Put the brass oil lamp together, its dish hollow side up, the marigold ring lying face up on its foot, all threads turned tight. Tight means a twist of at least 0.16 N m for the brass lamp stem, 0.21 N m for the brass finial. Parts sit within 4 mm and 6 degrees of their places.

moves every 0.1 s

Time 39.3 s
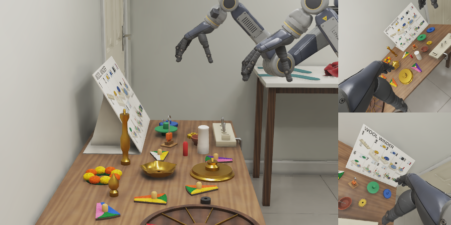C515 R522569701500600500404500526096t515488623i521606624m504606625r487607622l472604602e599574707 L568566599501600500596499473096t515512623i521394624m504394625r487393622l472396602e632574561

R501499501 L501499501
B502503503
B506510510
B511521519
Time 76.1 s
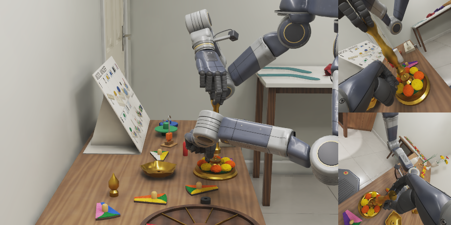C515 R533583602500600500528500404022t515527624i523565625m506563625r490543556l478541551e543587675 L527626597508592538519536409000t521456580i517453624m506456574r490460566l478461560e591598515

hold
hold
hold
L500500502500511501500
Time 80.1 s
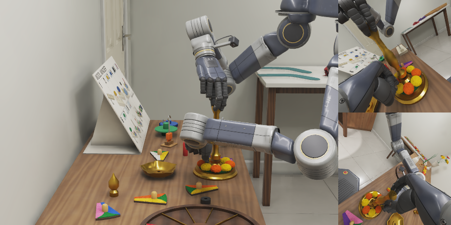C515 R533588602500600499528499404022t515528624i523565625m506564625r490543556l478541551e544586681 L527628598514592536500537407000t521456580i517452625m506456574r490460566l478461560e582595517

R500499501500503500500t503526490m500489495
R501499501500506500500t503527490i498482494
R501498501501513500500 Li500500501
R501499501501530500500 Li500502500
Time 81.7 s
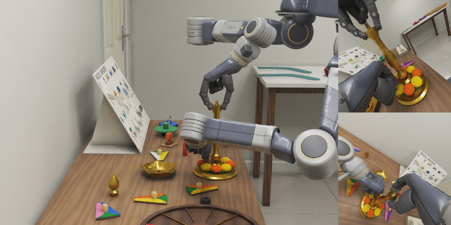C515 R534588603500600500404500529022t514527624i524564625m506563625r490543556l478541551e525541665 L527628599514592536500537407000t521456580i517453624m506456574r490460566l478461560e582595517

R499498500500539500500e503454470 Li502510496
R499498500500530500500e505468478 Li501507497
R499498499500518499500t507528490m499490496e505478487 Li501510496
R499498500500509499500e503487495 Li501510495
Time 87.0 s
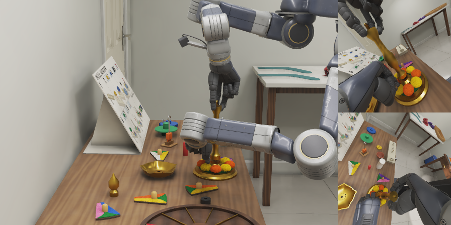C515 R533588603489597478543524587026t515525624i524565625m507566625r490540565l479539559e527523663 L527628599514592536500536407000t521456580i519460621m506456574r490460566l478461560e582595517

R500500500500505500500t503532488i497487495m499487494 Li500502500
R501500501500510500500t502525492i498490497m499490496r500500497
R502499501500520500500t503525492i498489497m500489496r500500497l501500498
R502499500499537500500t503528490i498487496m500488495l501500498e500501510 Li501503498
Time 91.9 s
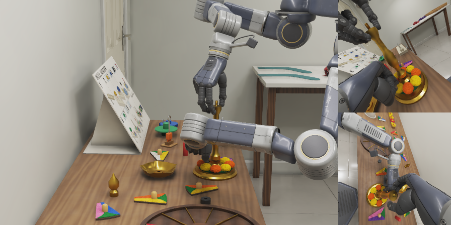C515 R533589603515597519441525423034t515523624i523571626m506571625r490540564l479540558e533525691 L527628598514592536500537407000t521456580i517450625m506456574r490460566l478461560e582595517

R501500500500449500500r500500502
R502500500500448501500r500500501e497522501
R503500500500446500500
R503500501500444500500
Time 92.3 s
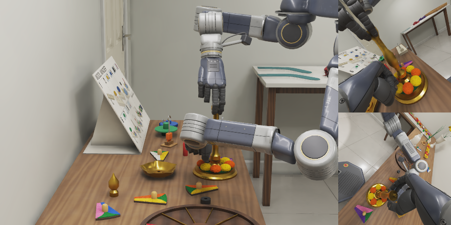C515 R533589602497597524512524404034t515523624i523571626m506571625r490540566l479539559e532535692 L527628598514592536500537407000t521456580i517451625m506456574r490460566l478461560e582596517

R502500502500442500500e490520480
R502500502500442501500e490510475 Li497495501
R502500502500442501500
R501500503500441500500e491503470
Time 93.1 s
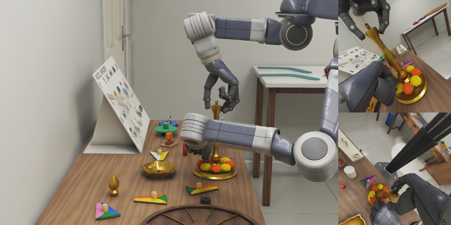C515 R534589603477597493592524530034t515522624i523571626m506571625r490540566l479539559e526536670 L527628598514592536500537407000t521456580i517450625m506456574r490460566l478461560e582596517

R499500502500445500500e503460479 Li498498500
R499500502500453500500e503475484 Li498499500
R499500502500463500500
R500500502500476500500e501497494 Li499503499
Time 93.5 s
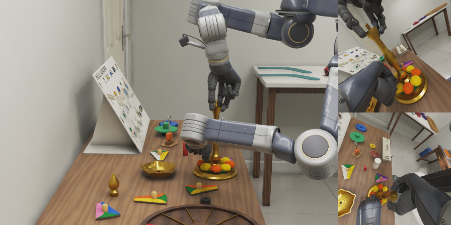C515 R533589603487597479550524583034t515522624i523571626m506571625r490540566l479539559e526525663 L527628598514592537500537407000t521456580i517449625m506456574r490460566l478461560e582595517

R500500501500488500500
Li499500500
R500500501500499500500
Li499500500
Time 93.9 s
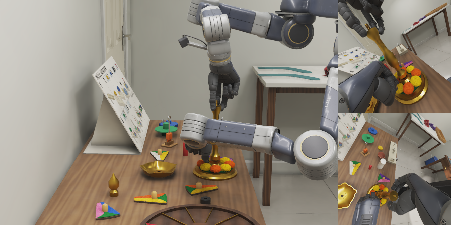C515 R533589603490597478540524588034t515522624i523571626m506571625r490540566l479539559e527524663 L527628598514592537500537407000t521456580i517451625m506456574r490460566l478461560e582596517

hold
Rt500505500i500494500m500496501 Li499501500
R501500501499501500500
Rt500505500i500494500m500495500 Li499502499
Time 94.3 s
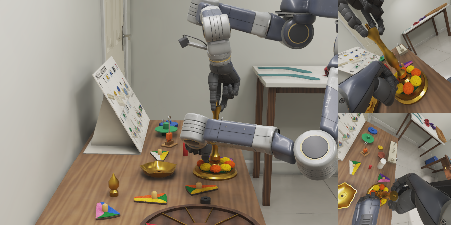C515 R533589603489597478541525588027t515525625i524567626m506568626r490540566l479539559e527524663 L527628598514592537500537407000t521456580i517450625m506456574r490460566l478461560e582596517

R500500501500501500500t500500499i500499500m500494500
R500499500500502500500t500509498i500495499m500496499
R501499500500503500500t502522493i499489496m500491496r500500498l500501498 Li499500500
R501500500500505500500t502526492i498487496m500489495r500500497l501500497
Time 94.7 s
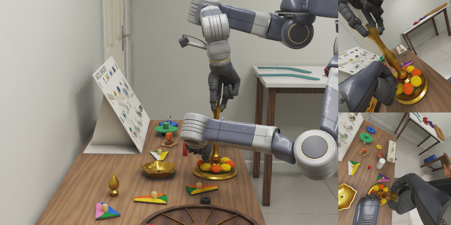C515 R533589603489597478544524586024t515527624i524565625m506566625r490540565l479539558e527524663 L527628598514592537500537407000t521456580i517451625m506456574r490460566l478461560e582596517

R501500501500509500500i498487496
R501499501500518500500m499489495r500500497l501500498e500500504 L502509501i499503499
R502499500499536500500t503524492r500500497l500500498
R502499499499550500500l500500498e501500515 Li500504499
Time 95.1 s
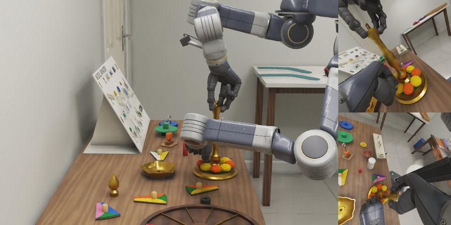C515 R533589603481597484575525562023t514528624i524565625m506566625r490540561l479539555e526525665 L527628598514592537500537407000t521456580i517451625m506456574r490460566l478461560e582595517

R502499499500556499500t504523493m500489496r500500497l500500498
R501499498500557499500e503498523
R501499498500557500500t504522493i498488496r500501497l500501498
R500499498500557500500e507493528 Li500504499
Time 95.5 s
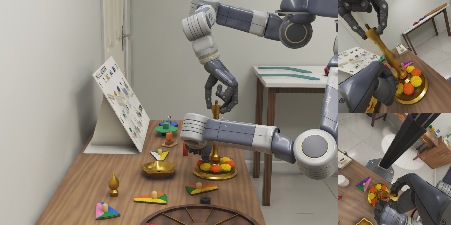C515 R534589603476597504596524484023t515528624i524565625m506566625r491540558l479540553e528524674 L527628598514592537500537407000t521456580i517451625m506456574r490460566l478461560e582595517

R499499498499557500500l500501498e510488528
R499499499500557500500t502520494i498489497m499490496r499501499e513481526
R499499499500556500500t503522493i498487496m499489495l500501499 Li500502499
R498499499500554500500t503525492i497486496m499487495r499501499l500501499e511491522
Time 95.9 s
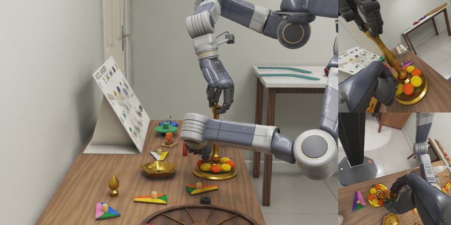C515 R534589603488597521551525417023t515528624i524565626m506566625r490541557l478541552e533517685 L527628598514592537500537407000t521456580i517452624m506456574r490460566l478461560e582595517

R498499500499551500500t504527490i497484495m500486494r500501499e507505521 Li499501500
R498500500499549500500t503523492i498486495m500488495e505507516
R498499500500548500500t502518494i498488496m500490496r500502499e503504509
R498499501501548500500t502518495e501503504
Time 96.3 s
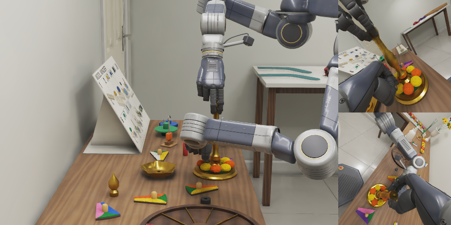C515 R534589603505597524482524405023t516528624i524566625m506567625r490543556l478542551e535519692 L527628598514592537500537407000t521456580i517452625m506456574r490460566l478461560e582595517

R498500501500548500500e499501498
R498499501500549500500t502519494e495505493
R498499502500550500500t502521493i498487496m500489496e492508487
R498500502500552500500t502520494i498488496m500490496
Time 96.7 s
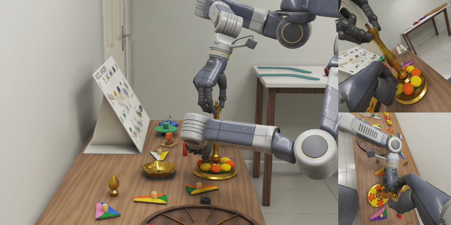C515 R533589603520597514422525442023t516528624i524566625m506566625r490543556l478542551e534521690 L527628598514592537500537407000t521456580i517452625m506456574r490460566l478461560e582595517

R498499502500554500500
R499499503500556500500e495484468
R499499503500557500500t502522493i498487496m499489496
R500499503501558500500t502525491i498486495m499488495e494494465
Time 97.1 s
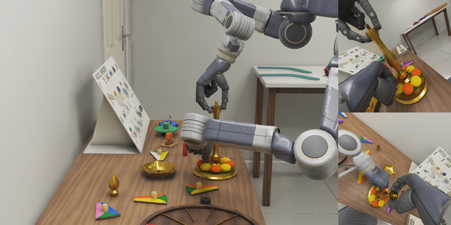C515 R533589603524597494405525519023t516528624i524565625m506566625r490543556l478542551e531516677 L527628598514592537500537407000t521456580i517451625m506456574r490460566l478461560e582595517

R500499503501557500500t503528490i498484495m499486495e496495467
R501499503500550500500t503529489m500486494
R501499503500541500500
R501499502500527499500
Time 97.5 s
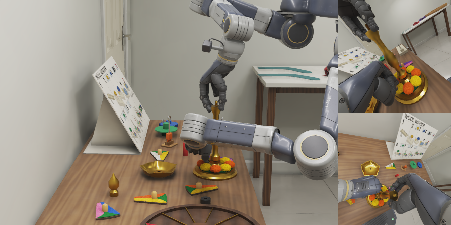C515 R533589603515597481439524575023t515528624i525564625m507566625r490543556l478542551e529516666 L527628598514592537500537407000t521456580i517451625m506456574r490460566l478461560e582595517

R501499502500515500500t503525492i497487496m499489495
R501499501500507500500t504526491m499488495e501496498
R500499501t503524492m499489495
Rt503523492i498488496
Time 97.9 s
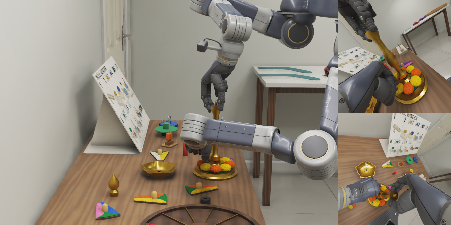C515 R533589603513597480446524581023t515528624i524565625m506566625r490543556l478542551e529516664 L527628598514592537500537407000t521456580i517451625m506456574r490460566l478461560e582595517

hold
Rt502515496i499492498m500493498
Rt501506499i499497499m500497499
Rt500499500i500501500m500501500
R500499501500496500500t500498500i500502500m500502500
R500499501500490500500t500498500i500503500m500503500 Li500502499
R500500500500473500500t500497500i500504500m500504500
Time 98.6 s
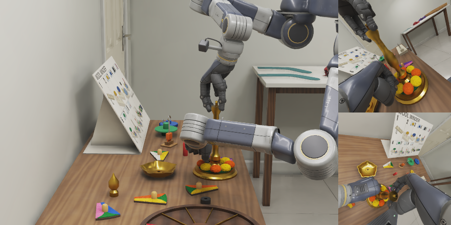C515 R533589603515597481441524577029t515524625i524567626m506568626r490543556l478542551e529515665 L527628598514592537500537407000t521456580i517451625m506456574r490460566l478461560e582595517

R499500499500454500500t500496500i500504500m500504500r500499502l500499501e502499520
R500500499500444500500t500498500m500502500r500498506l501498505 Li500503499
R500500498500442500500r500498504l500499504e504503533 L502509500i500502499
R501500498500442500500r500499507l500499503
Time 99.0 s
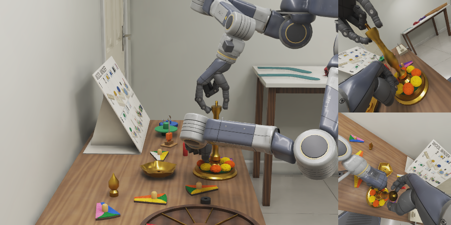C515 R533589603524597497404525513035t515521625i524571626m506572626r490541560l478540555e531516676 L527628599514592537500537407000t521456580i517452624m506456574r490460566l478461560e582595517

R501500498500442500500t500501500i499500500r500499505l500500502e506511536
R501500499500444500500r500499505 Li500501499
R501500499499446500500r500500502e506518528
R502500499499447500500r500500501l500500502 Li499500499
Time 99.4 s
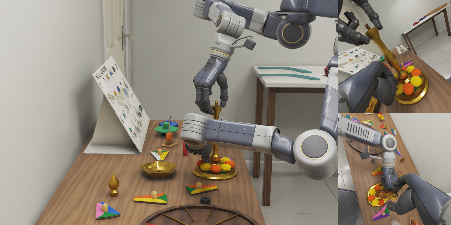C515 R533589603519597516427525437034t515522625i523571626m506571626r490540565l478540556e533522689 L527628599514592537500537407000t521456580i517453624m506456574r490460566l478461560e582595517

R502500499500448501500 Li499499500
R502500499500449501500e499523508
R503500499500448500500l501500501 Li499498500
R503500500500446500500l501500501 Li499498500
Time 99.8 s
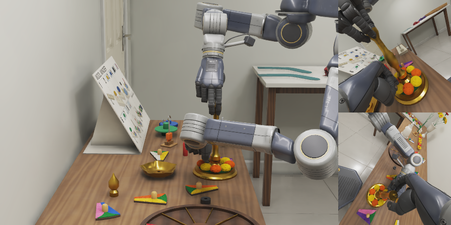C515 R533589602502597524492524403034t515522625i523571626m506571626r490540566l478540558e533533693 L527628599514592537500537407000t521456580i517452624m506456574r490460566l478461560e582595517

R502500501500444500500e492522486 Li499497500
R502500502500443501500 Li499496500
R503500502500442501500l500499501e490513474
R502500501500441500500e490507471 Li498496501
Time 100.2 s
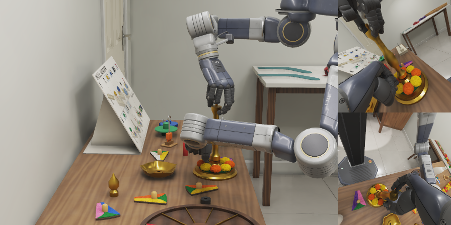C515 R534589603483597517568524431034t515522625i523571626m506571626r490540566l479539559e529541685 L527628598514592537500537407000t521456580i517452625m506456574r490460566l478461560e582595517

R501500502500441500500 Li498495501
R501500502500442500500e492499470
R501500503500442500500e494492470
R500499503500442501500e497471475 Li498495501
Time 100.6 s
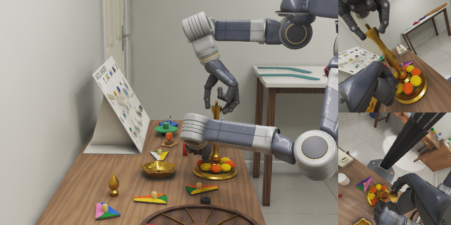C515 R534589603476597498597524509034t515522625i523571626m506571626r490540566l479539560e526540672 L527628598514592537500537407000t521456580i517451625m506456574r490460566l478461560e582595517

R499500503499442501500e501456478
R499500502500444500500e504457479
R499500502500452500500e503475484
R499500501500463500500 Li498495501
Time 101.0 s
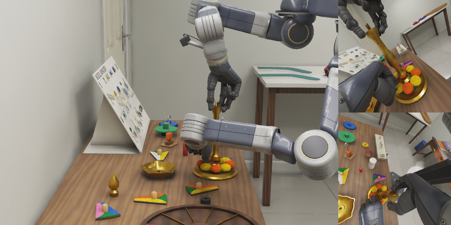C515 R534589603485597481560525576034t515522625i523571626m506571626r490540566l479539560e527525664 L527628598514592537500537407000t521456580i517450625m506456574r490460566l478461560e582595517

R499500502500477500500
R500500501500488500500 Li498495501
Li498494501
Li498494501
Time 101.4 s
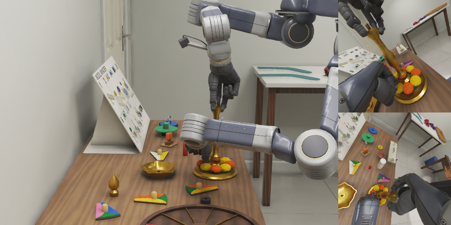C515 R534589603490597478541524588034t515522625i523571626m506571626r490540566l479539560e526525663 L527628598514592537500537407000t521456580i517450625m506456574r490460566l478461560e582595517

Li498494501
Li498494501
Rt500506500i500495500m500494500 Li498494501
hold
R500500501500501500500i500494500m500494500
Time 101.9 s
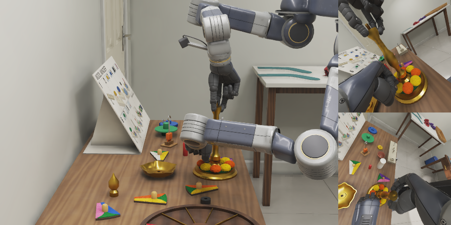C515 R534589603490597478541524588027t515526625i523568626m506567626r490540566l479539560e526525663 L527628598514592537500537407000t521456580i517450625m506456574r490460566l478461560e582595517

Ri500498499m500498499 Li498493501
R500500501500502500500t501515496i499493498m500493497r500500499l500501499
R500500501500503500500t503528490i498487496m499487494r500500497l501500497e501497501 Li498493501
R500500501499505500500t504534486i498484495m499484493 Li498493501
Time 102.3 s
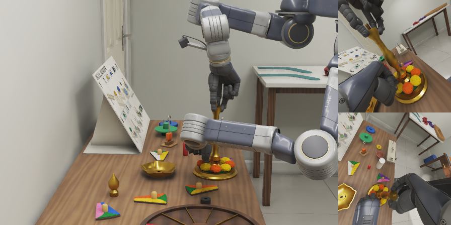C515 R533589603489597478544524586023t515528624i523566625m506566625r490540564l479539558e527524663 L527628598514592537500537407000t521456580i517450625m506456574r490460566l478461560e582595517

R500499501500509500500i498484495r500500497l501501497 Li498493501
R501499501500518500500i498482494m500483493r500500497l501501497 Li498493501
R501499501500535500500t504531487i498483494e500501509
R502499501499550500500t504530488i498483495m499484494r500500497l500500498e501500516
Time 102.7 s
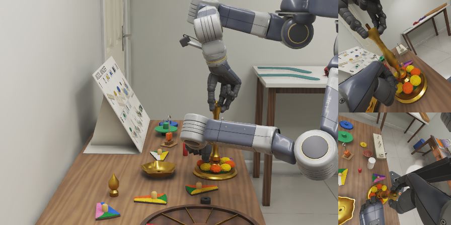C515 R533589603481597485574524562023t514529624i524566625m507566625r490540561l479540555e527525664 L527628598514592537500537407000t521456580i517449625m506456574r490460566l478461560e582596517

R501499500499556500500t504528489i497484495m499485494r500500497l500500498e502499521
R501499499499557499500t504527490i497485496l500500498
R501499499500557500500t504525491i498486496m500487495r500501497l500501498e505496526
R500499499500557500500t504524491i498486496e508489527
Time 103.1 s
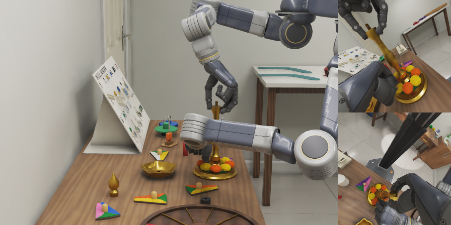C515 R533589603476597504596525484023t515529624i524566626m506566625r490540558l479540552e528524674 L527628598514592537500537407000t521456580i517450625m506456574r490460566l478461560e582595517

R500499499500557500500t504523492i498487496m499488495l500501499 Li498493501
R499499499499557500500t504522492r499501499l500501499e512484527 Li498493501
R499499499499556500500i498488496 Li498493501
R499499500500554500500m500489496r500502499e512488522 Li498493501
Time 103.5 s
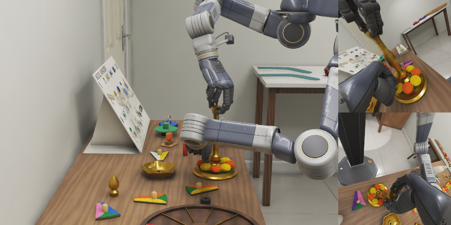C515 R533589603487597521551524417023t515528624i524566625m505566625r490541556l478542551e533517685 L527628598514592536500537407000t521456580i517450625m506456574r490460566l478461560e582595517

R498499500500551500500t503523492i498487496e507504520 Li498493501
R498499500499549500500t503525491i498486496m500488495e505507516 Li498493501
R498499500499548500500e503505509 Li498493501
R498499500500548500500e501502504 Li498493501
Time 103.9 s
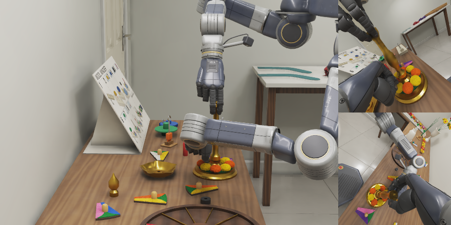C515 R533589603505597524482524405023t515528624i525566625m506566625r490543556l478542551e536519692 L527628598514592536500537407000t521456580i517450625m506456574r490460566l478461560e582595517

R499499501500549500500e499500498
R498499501500549500500e496503493
R498499501500550500500e489518488
R498499501500554500500e486518481
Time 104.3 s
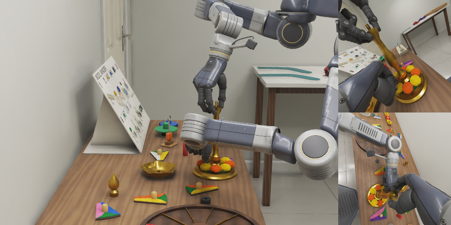C515 R533589603520597514422524442023t515528624i524566625m506565625r490543556l478542551e533522690 L527628598514592536500537407000t521456580i517449625m506456574r490460566l478461560e582595517

R498499502500557500500 Li498493501
R499499502500557500500e492489467 L502508502
R499499502501557500500
R500499503501558499500t504524492i497487496m500489496e495490465
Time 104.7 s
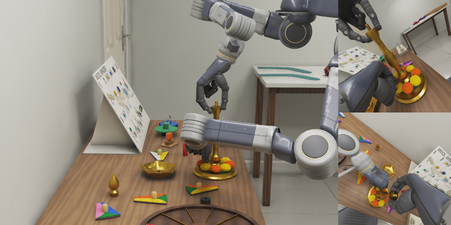C515 R533589603524597494405524521023t514528624i524565625m506565625r490543556l478542551e529521677 L527628598514592536500537407000t521456580i517450625m506456574r490460566l478461560e582595517

R500499503501557499500e498488468
R500499502501549500500
R501499502501540500500e498499482
R500499502500527499500
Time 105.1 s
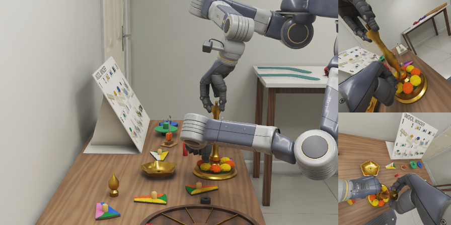C515 R533589603515597481439524576023t514528624i523566625m506566625r490543556l478542551e528519666 L527628598514592536500537407000t521456580i517449625m506456574r490460566l478461560e582595517

R500499502500515499500
Li498493501
Li498493501
Li498493501
Li498493501
Rt504518495i499490497m500492497 Li498493501
Rt501506499i500497499m500497499 Li498493501
Rt500499500i500501500m500501500 Li498493501
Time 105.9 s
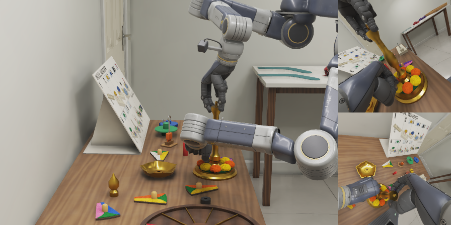C515 R533589603513597480446524580024t514527624i524566625m506566625r490543556l478542551e528519665 L527628598514592536500537407000t521456580i517449625m506456574r490460566l478461560e582595517

R500499501500497500500t500498500i500502500m500502500 Li498493501
R500499501500490500500t500497500i499503500m500503500 Li498493501
R499499500500470499500t500497500i500504500m500504500e502497511 Li498493501
R499500499500452499500t501496500i500504500m500504500r500500503l500498504 Li498493501
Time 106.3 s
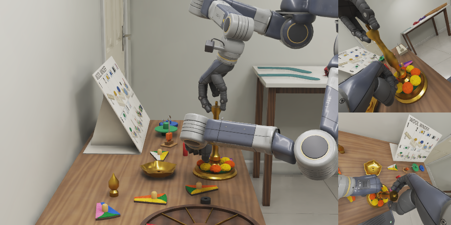C515 R533589603520597485423525559032t514524624i523570625m506570626r490543556l478542551e528518667 L527628598514592536500537407000t521456580i517449625m506456574r490460566l478461560e582595517

R499500500500444500500t501498500i500502500r500499504l500499503e504500528
R500500500500442501500m501501500r500498507l501498506
R501500499500442501500r500499504e506506534
R501500499500442500500r499501504l500500503
